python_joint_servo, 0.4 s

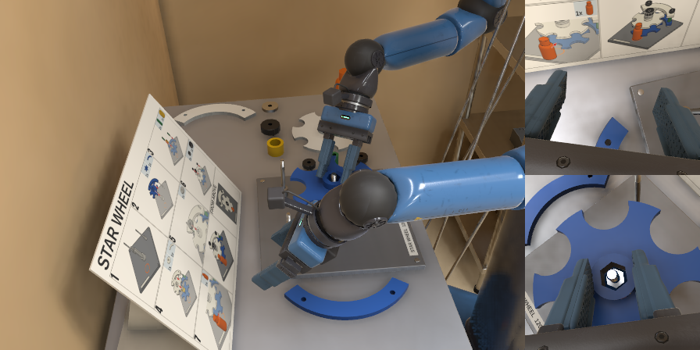R joints -30 -22 118 23 -60 145, 342 20 975, 33 58 -75, 87 -50 0, 37. L joints 10 -15 112 23 -64 143, 471 206 966, 59 -25 -77, -39 -92 0, 82. Torso joints 832. Base. Camera 473 755 1611, 0 -76 -65, -100 5 -7
right.servo_j([-0.518, -0.390, 2.061, 0.399, -1.049, 2.525])
right.gripper.move(0.037)
left.servo_j([0.174, -0.260, 1.950, 0.398, -1.109, 2.497])
left.gripper.move(0.082)
torso.move(0.832)
base.move(0.000, 0.000, 0.000)

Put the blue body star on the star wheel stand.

right.servo_j([-0.518, -0.389, 2.021, 0.408, -1.015, 2.508])
right.gripper.move(0.000)
